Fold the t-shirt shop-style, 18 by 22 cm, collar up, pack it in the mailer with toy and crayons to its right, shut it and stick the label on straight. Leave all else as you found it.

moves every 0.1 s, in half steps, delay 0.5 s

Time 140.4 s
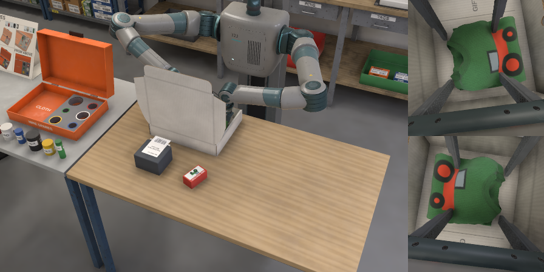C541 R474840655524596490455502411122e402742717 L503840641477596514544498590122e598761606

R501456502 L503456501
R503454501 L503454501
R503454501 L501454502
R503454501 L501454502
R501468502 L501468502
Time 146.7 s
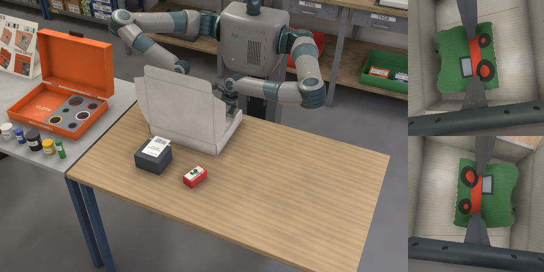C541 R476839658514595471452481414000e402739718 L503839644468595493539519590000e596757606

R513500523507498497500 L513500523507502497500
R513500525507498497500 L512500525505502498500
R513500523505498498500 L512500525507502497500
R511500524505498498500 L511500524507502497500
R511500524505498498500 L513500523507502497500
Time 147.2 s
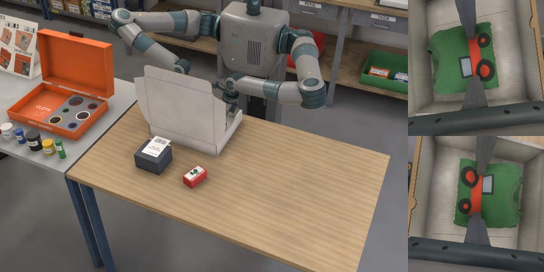C541 R479839663518596477453488413000e402738719 L506839650471596500541512590000e596758606

R513500523507498497500 L513500523505502498500
R513500523507498497500e503496497 L513500523505502498500
R513500523507498497500 L511500524505502498500
R513498523505498498500 L511500524507502497500
R513498523505498498500 L511500524507502497500
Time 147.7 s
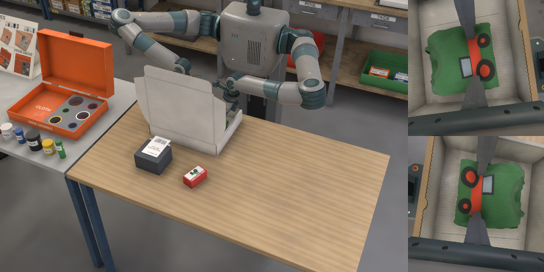C541 R481839667520596481454492412000e402738719 L508839654473596505542507590000e596758606

R513498523505498498500 L512500521506502495500
R507500516505498498500 L509500516
R505500511
hold
hold
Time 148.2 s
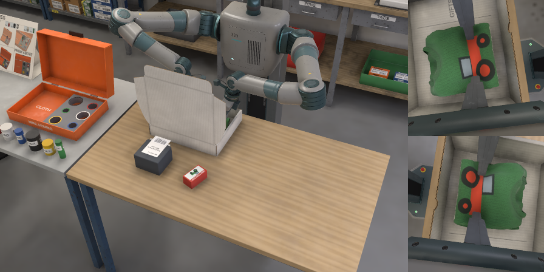C541 R483839671522596485455497411000e402737719 L510839658475596509544503590000e596759606

hold
R503488501 L501488502
R503476501 L501474502e503480501
R502466499 L501466502e505470502
R500462500 L501462502e505470502
R500464500 L500464500
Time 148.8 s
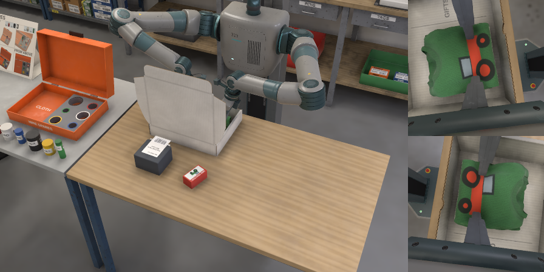C541 R484839674524596489456500410000e402738720 L511839660477597511544500590000e596759606

R499464498 L499466498
R499468494 L497468493
R497470488e502480505 L495470489
R491472480 L491470480
R488472473 L488472475
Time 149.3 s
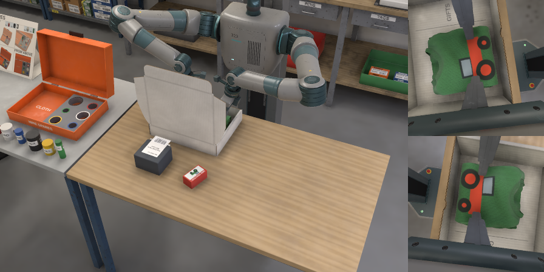C541 R484835674524597489456500410000e402735721 L511835660477597511544500590000e596755606

R485478467 L485476467
R484480465 L484480465
R484486465 L483486464
R484490465 L484490465
R484494465 L484494465
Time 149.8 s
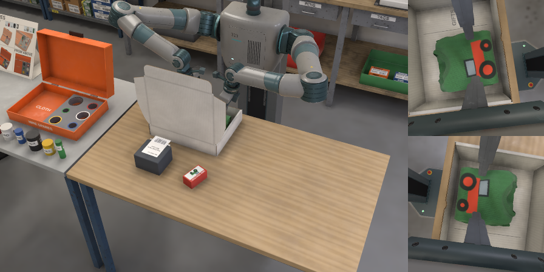C541 R483828671524597489456500410000e403731723 L510828658478597512544500590000e597751607

R482494464 L483496464
R483496462 L483496462
R483496462e507502486 L483496462
R488496473e506500489 L488496473
R493498485 L493498485
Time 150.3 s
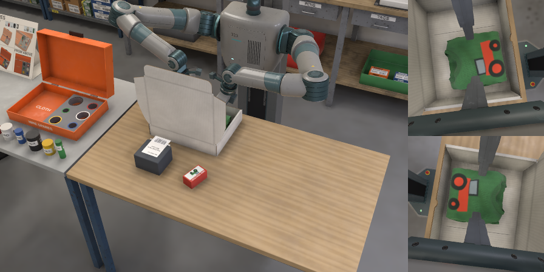C541 R480825664524597489456501410000e403730723 L507825651478597512544499590000e598750607

hold
hold
hold
R504500505500500500524 L502502505501500502524
R506504508502500499540 L504504509503502501540
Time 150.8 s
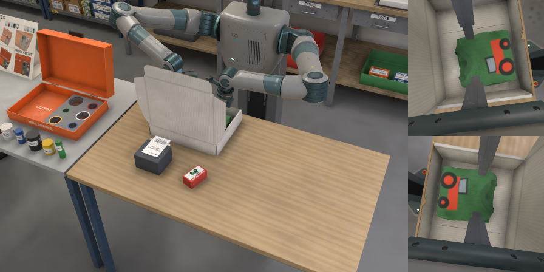C541 R476825657524597489456501410000e403731721 L503825644478597512544499590000e597751607

R508506514502500499540 L506508513502502499540
R508508514502500499540 L507508515502502499537
R509508516502498499533 L507508516502500499500
R509510516504498498529 L507508516504500498525
R509510516 L509508516e500500500
R508510514504500498500 L508510514504502498500e500504500
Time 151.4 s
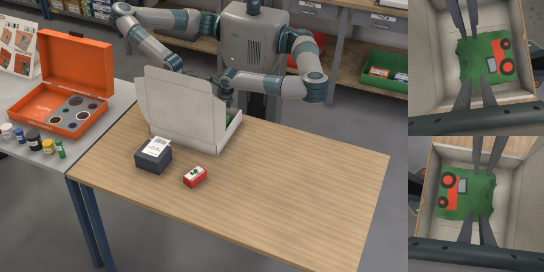C541 R476825657524597489456501410030e403731721 L503825644477597512545499590036e598751607

R507516510 L507516510
R505522506 L503522507
R502528504 L502528504
R501530502500500500503 L501530502500500500503
R501530502e500514487 L501532502
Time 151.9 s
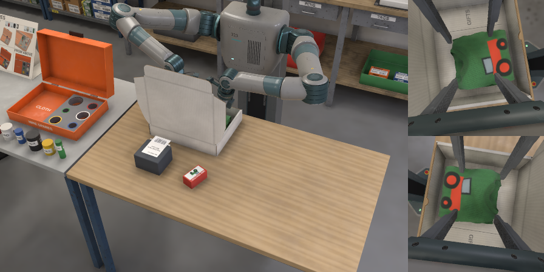C541 R477827660525596491456502410098e403732721 L504827647478597514545497589098e597753607

R503530501 L503530501
R503526501 L503526501
R500522500 L503522501
R501518502 L501518502
R501516502 L501516502
